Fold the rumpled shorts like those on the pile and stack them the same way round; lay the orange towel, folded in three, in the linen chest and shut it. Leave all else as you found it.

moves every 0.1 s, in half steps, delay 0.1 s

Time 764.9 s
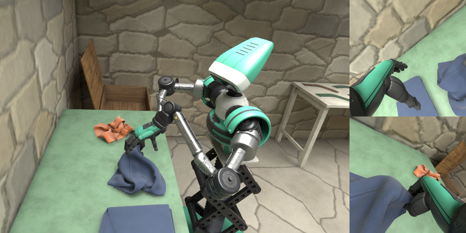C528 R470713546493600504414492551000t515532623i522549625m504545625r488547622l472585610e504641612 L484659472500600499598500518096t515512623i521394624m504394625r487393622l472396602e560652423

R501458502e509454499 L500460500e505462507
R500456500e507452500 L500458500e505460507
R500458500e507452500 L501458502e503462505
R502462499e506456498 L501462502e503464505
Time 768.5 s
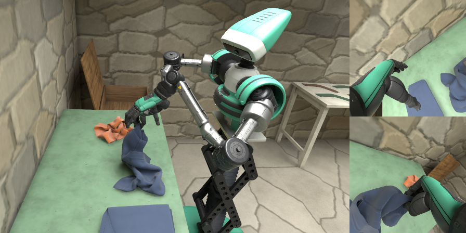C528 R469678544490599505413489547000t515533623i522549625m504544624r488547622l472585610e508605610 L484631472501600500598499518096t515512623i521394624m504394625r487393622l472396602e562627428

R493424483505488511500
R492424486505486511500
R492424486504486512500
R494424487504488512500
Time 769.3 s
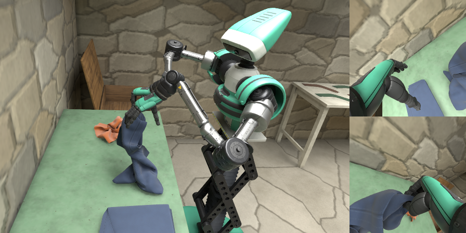C528 R466646538472595509409470529000t515533623i522550625m504544624r488547622l472585610e508590610 L484631472501600500598499518096t515512623i521394624m504394625r487393622l472396602e562627428

R495424493501488516500
R497424492503488515500
R496422491503488515500
R497424492501488516500
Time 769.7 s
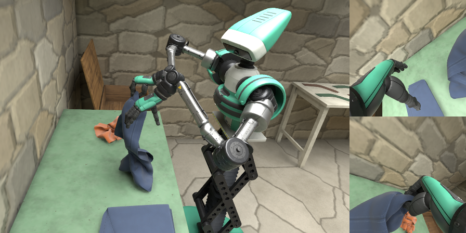C528 R464629536460591508411459520000t515534623i522550625m504544624r488547622l472585610e510582612 L484631472501600500598499518096t515512623i521394624m504394625r487393622l472396602e562627428

R497424495501488516500
R497424495503488515500
R497426495503488515500
R498440497502492513500
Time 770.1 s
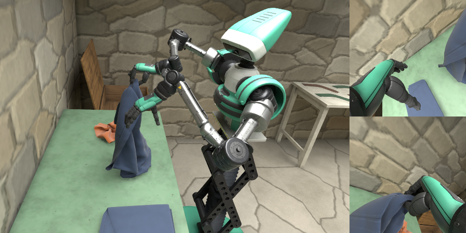C528 R463613535449586506415449511000t515534623i522549625m504544624r488547622l472585610e513576614 L484631472501600500598499518096t515512623i521394624m504394625r487393622l472396602e562627428

R500456500500494510500
R502476499
hold
R500498500500500500500
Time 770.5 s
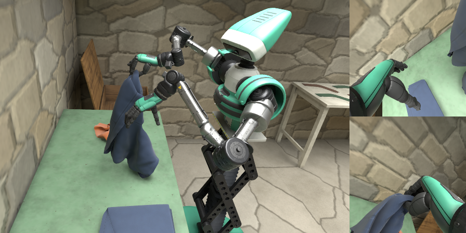C528 R462603534443582504418443506000t515534623i522550625m504544624r488547622l472585610e515572616 L484631472501600500598499518096t515512623i521394624m504394625r487393622l472396602e562627428

hold
hold
hold
hold
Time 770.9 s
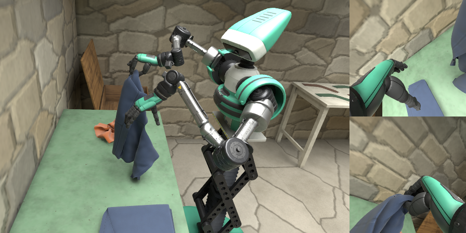C528 R462603534443582504418443506000t515534623i522549625m504544624r488547622l472585610e515572616 L484631472501600500598499518096t515512623i521394624m504394625r487393622l472396602e562627428

hold
hold
hold
hold
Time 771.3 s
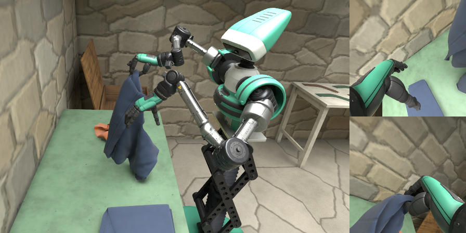C528 R462603534443582504418443506000t515534623i522549625m504544624r488547622l472585610e515572616 L484631472501600500598499518096t515512623i521394624m504394625r487393622l472396602e562627428

hold
hold
hold
hold
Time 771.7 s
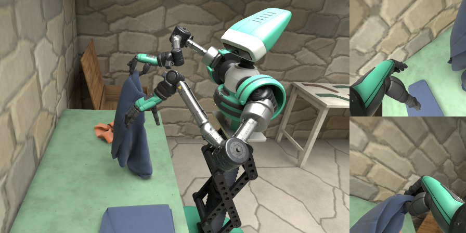C528 R462603534443582504418443506000t515534623i522549625m504544624r488547622l472585610e515572616 L484631472501600500598499518096t515512623i521394624m504394625r487393622l472396602e562627428

hold
hold
hold
hold
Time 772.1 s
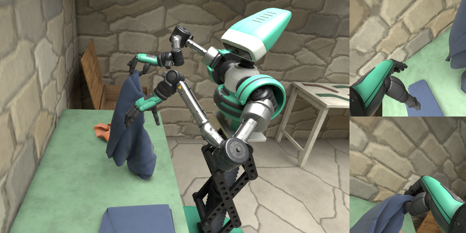C528 R462603534443582504418443506000t515534623i522549625m504544624r488547622l472585610e515572616 L484631472501600500598499518096t515512623i521394624m504394625r487393622l472396602e562627428

hold
hold
hold
hold
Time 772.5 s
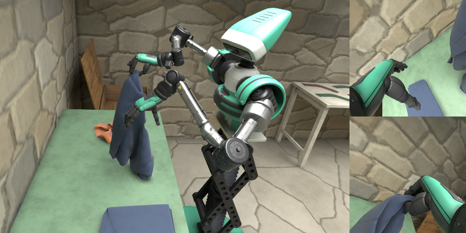C528 R462603534443582504418443506000t515534623i522549625m504544624r488547622l472585610e515572616 L484631472501600500598499518096t515512623i521394624m504394625r487393622l472396602e562627428

hold
hold
hold
hold
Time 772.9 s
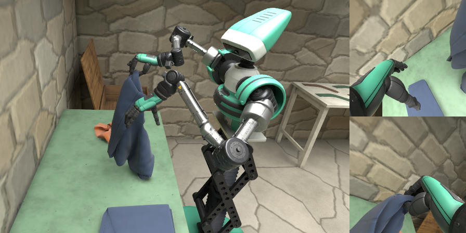C528 R462603534443582504418443506000t515534623i522549625m504544624r488547622l472585610e515572616 L484631472501600500598499518096t515512623i521394624m504394625r487393622l472396602e562627428

hold
hold
hold
hold
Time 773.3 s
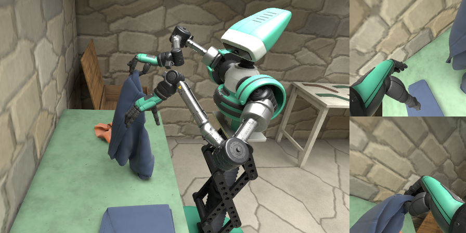C528 R462603534443582504418443506000t515534623i522549625m504544624r488547622l472585610e515572616 L484631472501600500598499518096t515512623i521394624m504394625r487393622l472396602e562627428

hold
hold
hold
hold
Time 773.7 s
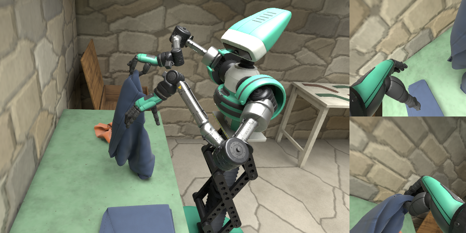C528 R462603534443582504418443506000t515534623i522549625m504544624r488547622l472585610e515572616 L484631472501600500598499518096t515512623i521394624m504394625r487393622l472396602e562627428

hold
hold
hold
hold
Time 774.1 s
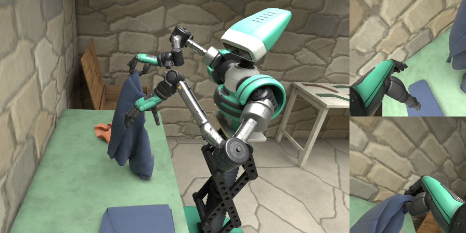C528 R462603534443582504418443506000t515534623i522549625m504544624r488547622l472585610e515572616 L484631472501600500598499518096t515512623i521394624m504394625r487393622l472396602e562627428

hold
hold
hold
hold
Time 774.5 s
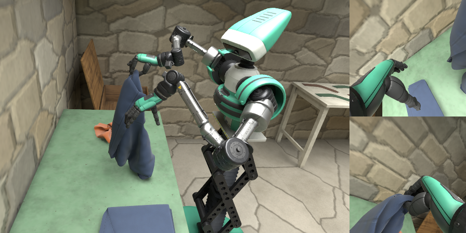C528 R462603534443582504418443506000t515534623i522549625m504544624r488547622l472585610e515572616 L484631472501600500598499518096t515512623i521394624m504394625r487393622l472396602e562627428

hold
hold
hold
hold
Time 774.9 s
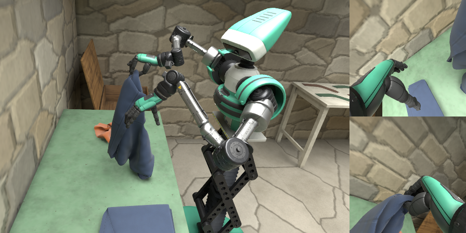C528 R462603534443582504418443506000t515534623i522549625m504544624r488547622l472585610e515572616 L484631472501600500598499518096t515512623i521394624m504394625r487393622l472396602e562627428

hold
hold
hold
hold
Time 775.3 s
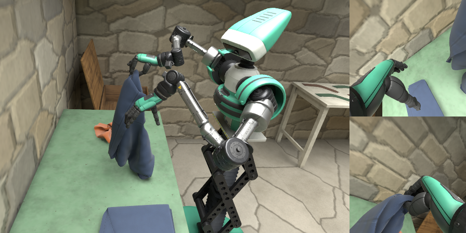C528 R462603534443582504418443506000t515534623i522549625m504544624r488547622l472585610e515572616 L484631472501600500598499518096t515512623i521394624m504394625r487393622l472396602e562627428

hold
hold
hold
hold
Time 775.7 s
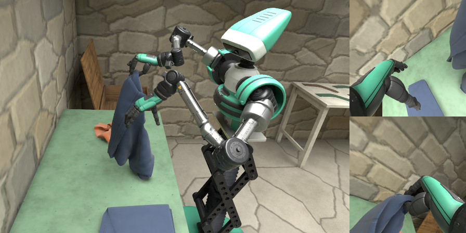C528 R462603534443582504418443506000t515534623i522549625m504544624r488547622l472585610e515572616 L484631472501600500598499518096t515512623i521394624m504394625r487393622l472396602e562627428

hold
hold
hold
hold
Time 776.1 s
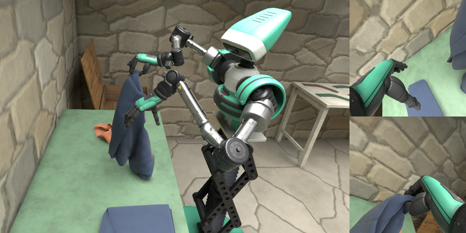C528 R462603534443582504418443506000t515534623i522549625m504544624r488547622l472585610e515572616 L484631472501600500598499518096t515512623i521394624m504394625r487393622l472396602e562627428

hold
hold
hold
hold
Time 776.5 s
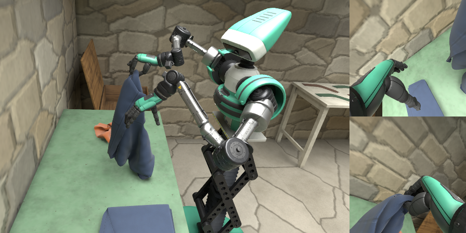C528 R462603534443582504418443506000t515534623i522549625m504544624r488547622l472585610e515572616 L484631472501600500598499518096t515512623i521394624m504394625r487393622l472396602e562627428

hold
hold
hold
hold
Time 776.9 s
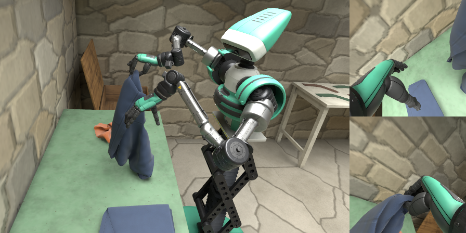C528 R462603534443582504418443506000t515534623i522549625m504544624r488547622l472585610e515572616 L484631472501600500598499518096t515512623i521394624m504394625r487393622l472396602e562627428

hold
hold
hold
hold
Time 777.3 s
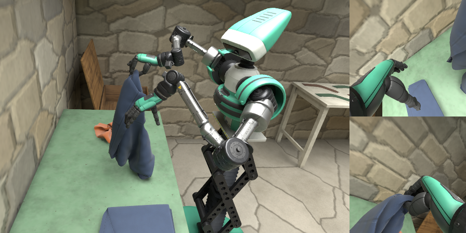C528 R462603534443582504418443506000t515534623i522549625m504544624r488547622l472585610e515572616 L484631472501600500598499518096t515512623i521394624m504394625r487393622l472396602e562627428

hold
hold
hold
hold
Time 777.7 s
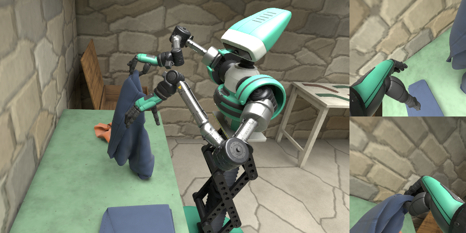C528 R462603534443582504418443506000t515534623i522549625m504544624r488547622l472585610e515572616 L484631472501600500598499518096t515512623i521394624m504394625r487393622l472396602e562627428

L501500502
L501508502505496504500
L502520503512492506500
L503532505518488512500
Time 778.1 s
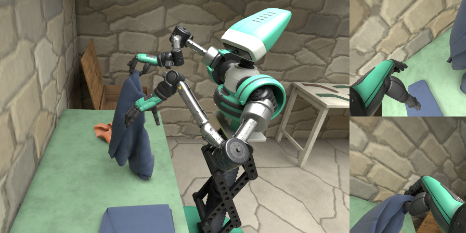C528 R462603534443582504418443506000t515534623i522549625m504544624r488547622l472585610e515572616 L484632472499600503598500520096t515512623i521394624m504394625r487393622l472396602e564629427

L505540507523484516500
L505546507525482519500
L505546507525482519500
L504546509525482519500
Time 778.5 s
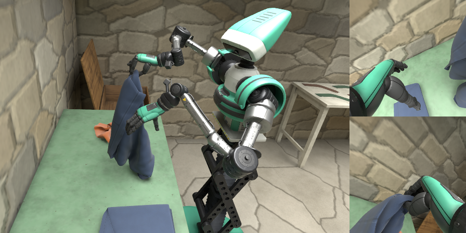C528 R462603534443582504418443506000t515534623i522549625m504544624r488547622l472585610e515572616 L484640474488598517595506530096t515512623i521394624m504394625r487393622l472396602e572634426

L504548509525482519500
L504548509527482518500e557520497
L503548508526482516500
L504548509524482517500
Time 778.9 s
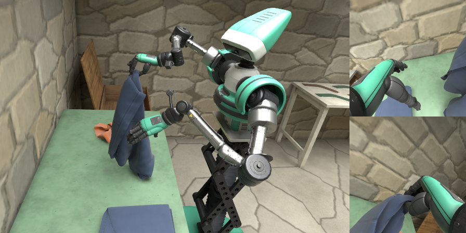C528 R462603534443582504418443506000t515534623i522549625m504544624r488547622l472585610e515572616 L484650477472590533589512545096t515512623i521394624m504394625r487393622l472396602e585640425

L504548509525482519500
L504548509525484519500
L504548509525484519500
L505550511527482518500
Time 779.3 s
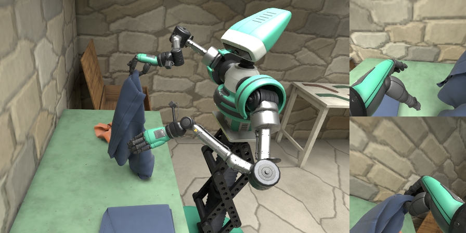C528 R462603534443582504418443506000t515534623i522549625m504544624r488547622l472585610e515573616 L484660479455578544580513558096t515512623i521394624m504394625r487393622l472396602e596646428

L505550511526482516500
L505552511524482517500
L502550510525482519500e548550572
L502550510525482519500e546548580
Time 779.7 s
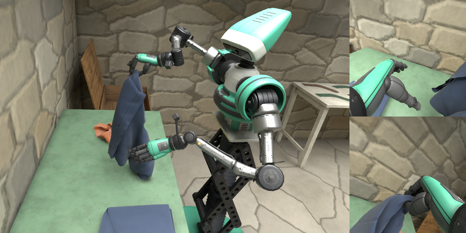C528 R462603534443582504418443506000t515534623i522549625m504544624r488547622l472585610e515573616 L484671482438559552569510572096t515512623i521394624m504394625r487393622l472396602e610660443

L504550512524482517500e544546594
L505552511526482516500e541542608
L504550512526482516500e536534614
L504542512520484515500e525524602
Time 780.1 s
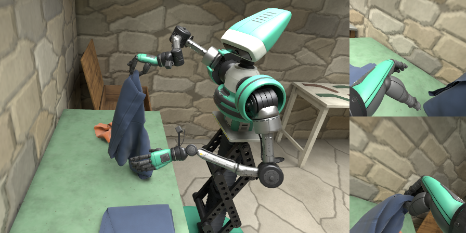C528 R462603534443582504418443506000t515534623i522549625m504544624r488547622l472585610e515572616 L484680484426542552559504580096t515512623i521394624m504394625r487393622l472396602e617667459

L504528509514490510500e513514578
L502514503508494504500e507506544
L500504500
hold
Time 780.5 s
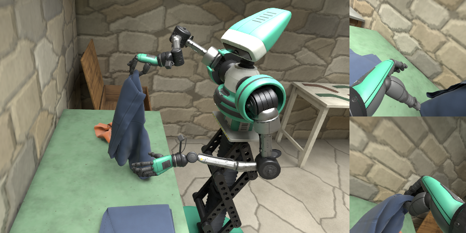C528 R462603534443582504418443506000t515534623i522549625m504544624r488547622l472585610e515572616 L484686486419530550552499585096t515512623i521394624m504394625r487393622l472396602e620670476

hold
hold
hold
hold
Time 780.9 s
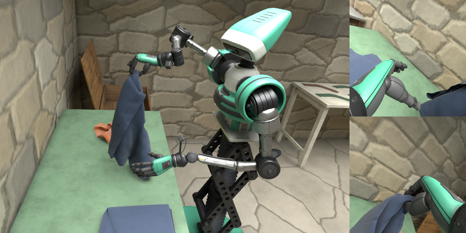C528 R462603534443582504418443506000t515534623i522549625m504544624r488547622l472585610e515572616 L484686486419530550552499585096t515512623i521394624m504394625r487393622l472396602e620670476

hold
hold
hold
hold
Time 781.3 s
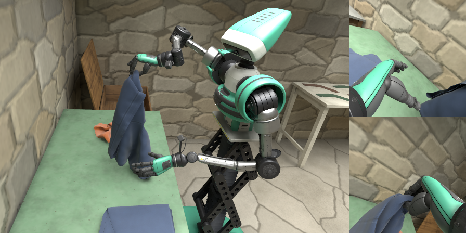C528 R462603534443582504418443506000t515534623i522549625m504544624r488547622l472585610e515572616 L484686486419530550552499585096t515512623i521394624m504394625r487393622l472396602e620670476

hold
Le500502514
Le504504537
Le503504549
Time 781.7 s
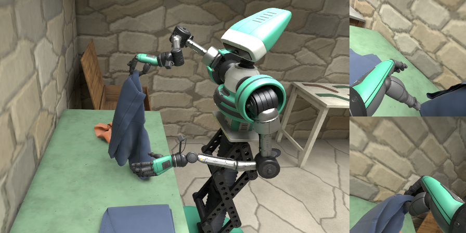C528 R462603534443582504418443506000t515534623i522549625m504544624r488547622l472585610e515572616 L484686486419530550552499585096t515512623i521394624m504394625r487393622l472396602e620670477

L501500502e501502550
Le498500550
Le497500548
L502500499e498498546
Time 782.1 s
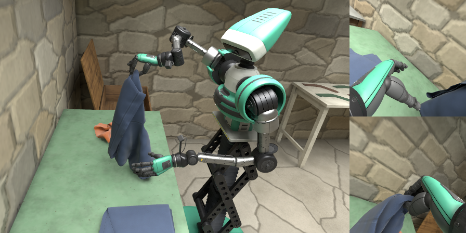C528 R462603534443582504418443506000t515534623i522549625m504544624r488547622l472585610e515572616 L484686486419530550552499585096t515512623i521394624m504394625r487393622l472396602e620671487

Lt500499500i500501500m500501500r500501500l500501500e495498542
L495502503501502502500t500494501i500506501m500507500r500507500l500505503
L490508510503502505500t500489501i500511501m500512500r500512500l500508504
L481514515505504511500t500485501i500514501m500512500r500512500
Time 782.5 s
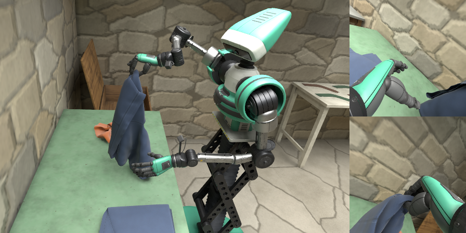C528 R462603534443582504418443506000t515534623i522549625m504544624r488547622l472585610e515573616 L484687486419529551553499585095t515508624i521399625m504398625r488397622l472398604e619671494

L472518522508506514500t500487500i500512500m500512500r500512500l501507503
L467520523510506515500t500488500i500511500m500512500r500512500l501506503
L467520526510506515500t500494500i500510500m500512500r500512500l500510503
L467522526511506516500t500494500i500505500m500505500r500505500l500510502
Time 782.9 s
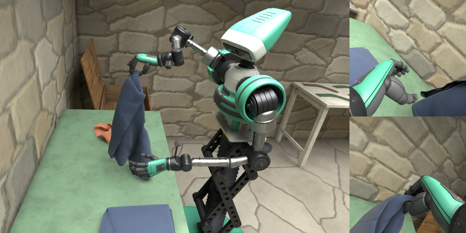C528 R462603534443582504418443506000t515534623i522549625m504544624r488547622l472585610e515573616 L477691491419517555556499583063t515492624i521414625m504414625r488413622l473407608e614672491

L468522525511506516500t500499500i500500499m499500500r500504500l500505500
L468520525510506515500t500489500i500504500m500502500l500502499
L468520525510506515500t500498500i500502500l499494498
L468522525510506515500t500494499i500505500l499498498
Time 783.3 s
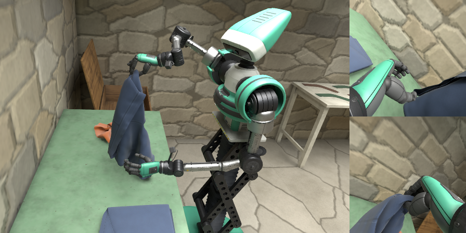C528 R462603534443582504418443506000t515534623i522549625m504544624r488547622l472585610e515573616 L470695497420503560560499580052t515485624i521419625m504418625r488419622l474419611e605674487

L468522525509506516500t500503500i500499500
L472518522508506514500i500499500
L480512517507506510500
L490506510t500501500
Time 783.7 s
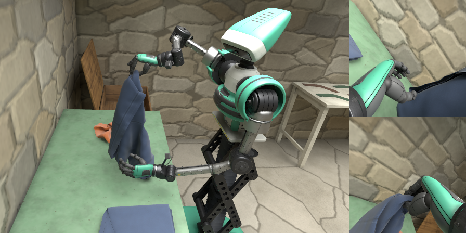C528 R462603534443582504418443506000t515534623i522549625m504544624r488547622l472585610e515573616 L464699502423489563564501577052t515486624i521420625m504420625r488419622l473417609e592674484

hold
L500500500500500500500
L500500500
hold
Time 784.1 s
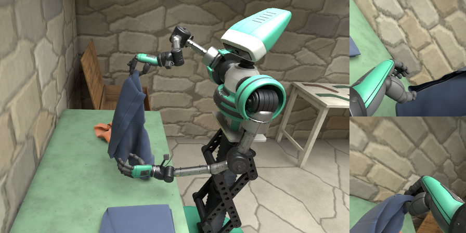C528 R462603534443582504418443506000t515534623i522549625m504544624r488547622l472585610e515573616 L463699502424488564564501577052t515487624i521420625m504420625r488419622l473417609e591674484

hold
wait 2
L501498502
L493498507
L483498514
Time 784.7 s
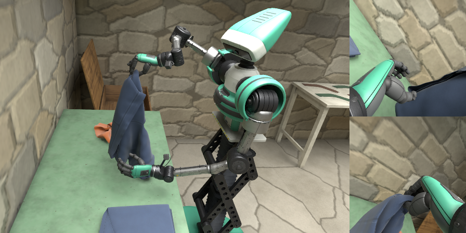C528 R462603534443582504418443506000t515534623i522549625m504544624r488547622l472585610e515573616 L462699503424488564564500577052t515487624i521420625m504420625r488419622l473417609e590674484

L472498522
L465500527
L461498532e455490512
L461498532e451488507
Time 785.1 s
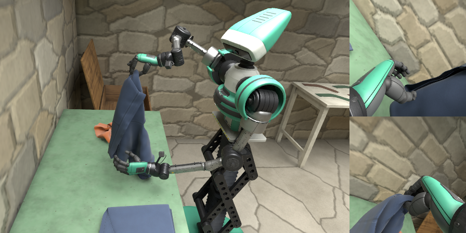C528 R462603534443582504418443506000t515534623i522549625m504544624r488547622l472585610e515573616 L456699508424488564564501577052t515487624i521420625m504420625r488419622l473417609e584673487

L463498531e451484507
L463500531e450482508
L462500529e446478511
L462500529e446476513
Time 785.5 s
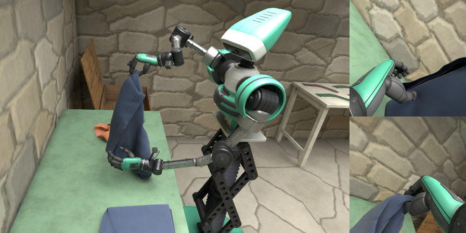C528 R462603534443582504418443506000t515534623i522549625m504544624r488547622l472585610e515572616 L448699514424488564564501577052t515487624i521420625m504420625r488419622l473417609e573669489

L470498526e455476512
L479498519e465482510
L490498507
hold
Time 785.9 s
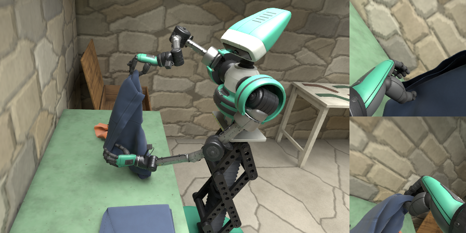C528 R462603534443582504418443506000t515534623i522549625m504544624r488547622l472585610e515572616 L442699519424488564564501577052t515487624i521420625m504420625r488419622l473417609e563665491

hold
hold
hold
hold
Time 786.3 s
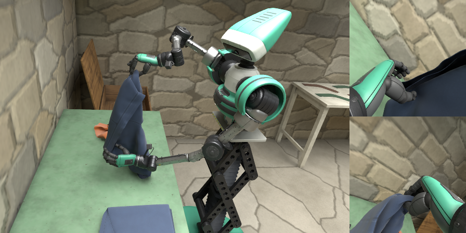C528 R462603534443582504418443506000t515534623i522549625m504544624r488547622l472585610e515572616 L442699519424488564564501577052t515487624i521420625m504420625r488419622l473417609e563664491

hold
hold
hold
hold
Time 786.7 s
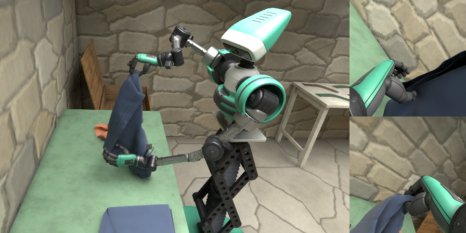C528 R462603534443582504418443506000t515534623i522549625m504544624r488547622l472585610e515572616 L442699519424488564564501577052t515487624i521420625m504420625r488419622l473417609e563664491

hold
hold
hold
hold
